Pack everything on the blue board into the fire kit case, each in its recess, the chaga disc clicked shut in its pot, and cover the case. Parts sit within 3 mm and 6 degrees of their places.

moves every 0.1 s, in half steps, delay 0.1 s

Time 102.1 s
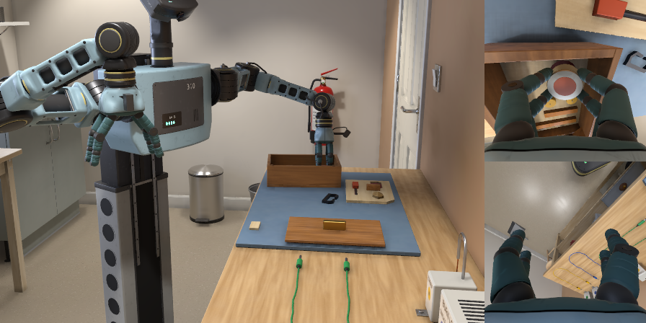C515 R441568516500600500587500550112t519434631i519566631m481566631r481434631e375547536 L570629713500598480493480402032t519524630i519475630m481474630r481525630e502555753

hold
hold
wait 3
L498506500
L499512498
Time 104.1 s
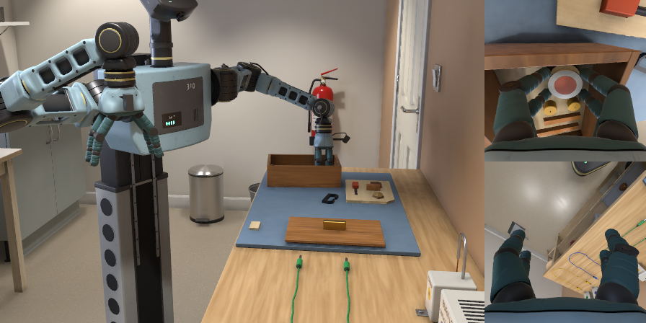C515 R441568516500600500587500550112t519434631i519566631m481566631r481434631e375547536 L569633713500598480493480402044t519530630i519470631m481469631r481531631e503555753

Lr500501500
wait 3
L498484501
L498468500t500499500i500501500m500501500
L498438493500496500500t500496499i500506499m500506499r500494499e484500504
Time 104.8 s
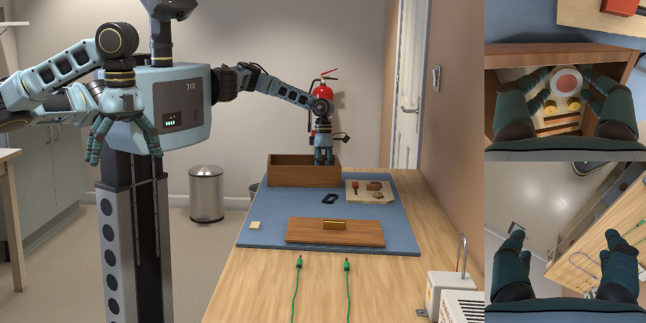C515 R441568516500600500587500550112t519434631i519566631m481566631r481434631e375547536 L569632713500598480493480402048t518532631i519468631m481467631r481533631e502555753

L498414483502488500500t500499500i500501500m500501500r500500501e486498505
L498400458504472499500t500496499i500506499m500506499r500494499e498498501
L497406431508452502500t500501501i500498501m500499501r500501501e515496498
L495436398512430503500t500501500
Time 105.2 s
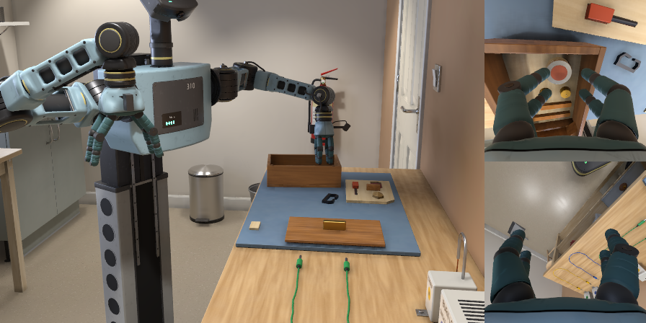C515 R441568516500600500587500550112t519434631i519566631m481566631r481434631e375547536 L569618709502598481503481402041t518529631i519472630m481471630r481530630e501554753

L494472375513412505500
L495512363515402508500t500501500
L494540360512400509500m500499500
L495560365510404511500
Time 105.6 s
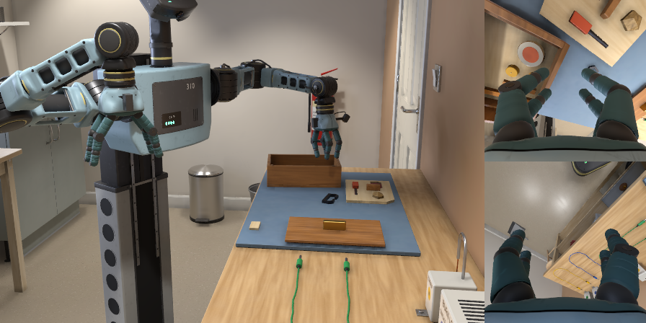C515 R441568516500600500587500550112t519434631i519566631m481566631r481434631e375547536 L569615689505600492550490414046t518531631i519469631m481469631r481531631e517553747

L494572375508410510500
L495572398506424508500
L495566422504442507500
L496550451501464504500
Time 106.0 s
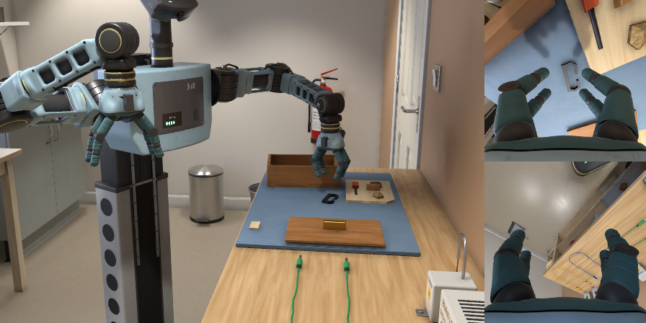C515 R441568516500600500587500550112t519434631i519566631m481566631r481434631e375547536 L569626669501600500586499448046t518531631i519469632m481469631r481531631e534556734

L496534476500480502500
L498518493
hold
hold
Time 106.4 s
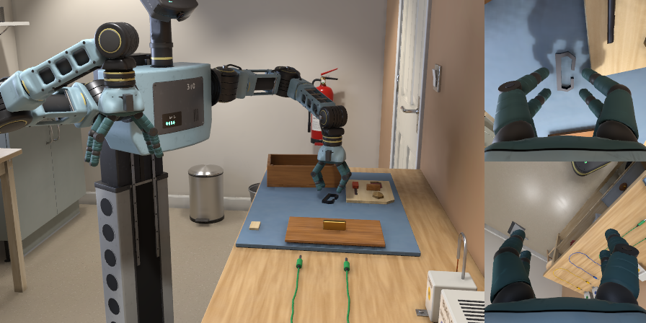C515 R441568516500600500587500550112t519434631i519566631m481566631r481434631e375547536 L568632664500600500591500459046t518531631i519469632m481469631r481531631e536557731

hold
L500512502
L500526502
L498534501
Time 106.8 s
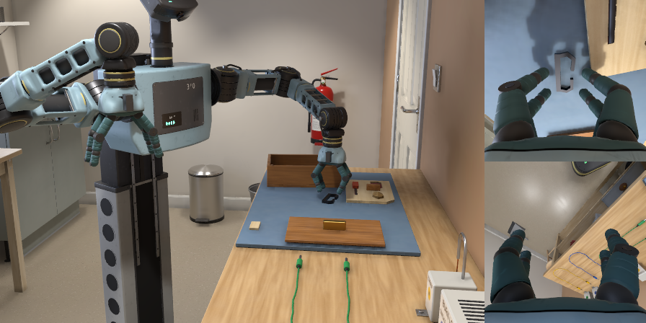C515 R441568516500600500587500550112t519434631i519566631m481566631r481434631e375547536 L568634664500600500591500459046t518531631i519469632m481469631r481531631e537558730

L498534501
L498528501
L500520502
hold
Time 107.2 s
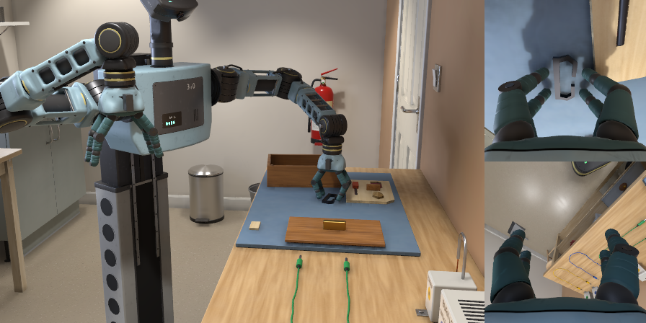C515 R441568516500600500587500550112t519434631i519566631m481566631r481434631e375547536 L568639664500600500591500459046t518531631i519469632m481469631r481531631e537559729

hold
hold
Lt500495500i500506500m500505500r500495500
hold
Lt500495500m500505500r500495500
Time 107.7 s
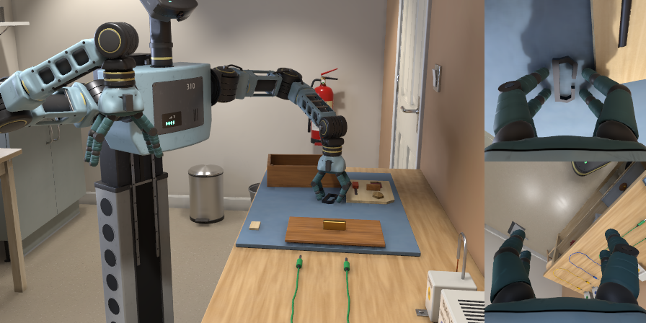C515 R441568516500600500587500550112t519434631i519566631m481566631r481434631e375547536 L568639664500600500591500459043t518529631i519470632m481470631r481530631e537559729

Lt500495500i500506500m500506500r500494500
Lt500495500i500506500m500506500r500494500
Lt500495500m500506500r500494500
Lt500498500i500507499m500501500r500499500
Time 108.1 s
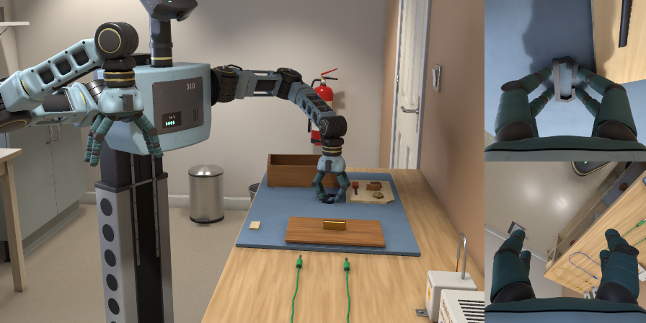C515 R441568516500600500587500550112t519434631i519566631m481566631r481434631e375547536 L568639664500600500591500459034t518523631i519473632m481476632r481524632e537559729

Lt500501500i500507499
Lt500495498i500508497m500509497r500492497
Lt500489497i500515496m500517495r500484495
Lt500485495i500520493m500523492r500478492
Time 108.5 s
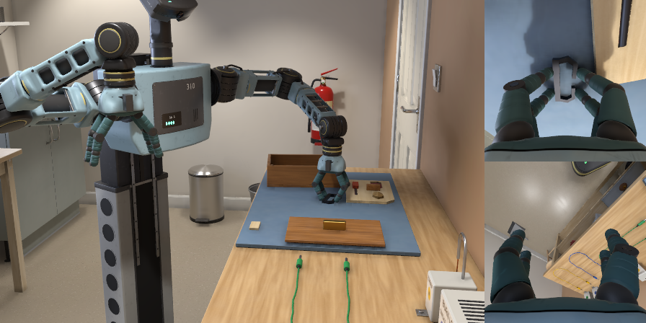C515 R441568516500600500587500550112t519434631i519566631m481566631r481434631e375547536 L568639664500600500591500459030t518523631i519476631m481476631r481523631e537559729

hold
Li500521493
hold
Lt500488496
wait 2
L500486500
L501470502
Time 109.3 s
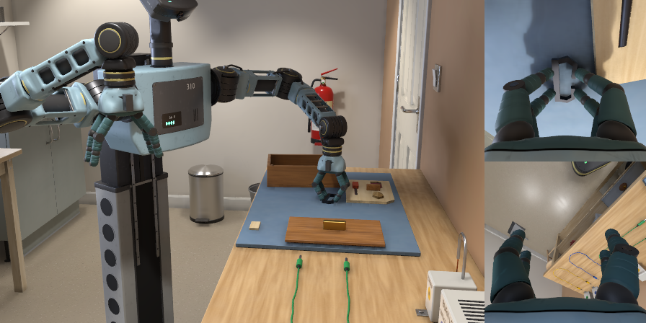C515 R441568516500600500587500550112t519434631i519566631m481566631r481434631e375547536 L568639664500600500591500459028t518521630i519476631m481477631r481522631e537559729

L512448511500498500500
L527436523500494500500
L553446542500490500500
L579466561500488500500
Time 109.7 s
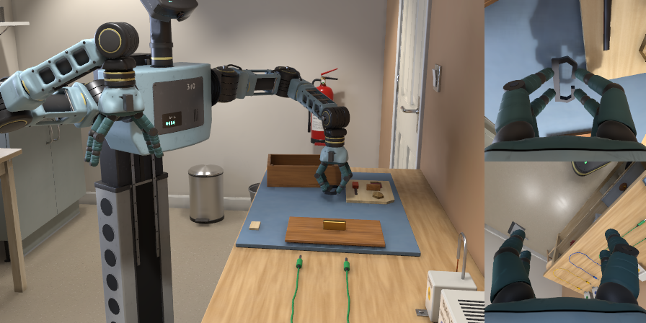C515 R441568516500600500587500550112t519434631i519566631m481566631r481434631e375547536 L573630667500600500592500462028t518521630i519476631m481477631r481522631e535557732

L602486577500484500500
L614494587500482500500
L622498590500482500500
L621498592500482498500
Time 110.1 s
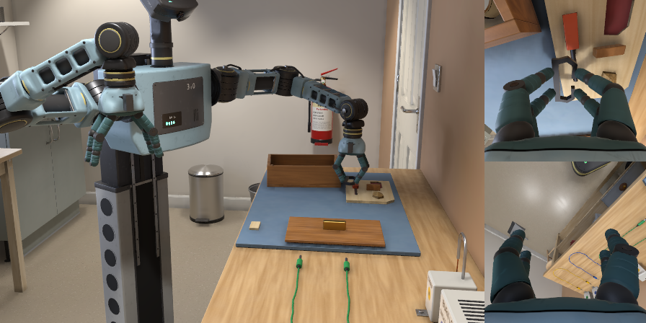C515 R441568516500600500587500550112t519434631i519566631m481566631r481434631e375547536 L591628681499600499596501471028t518521630i519476631m481477631r481522631e536557731

L612498586500482498500e529502466
L598498576500484498500e529500460
L574500558501488496500
L550504539
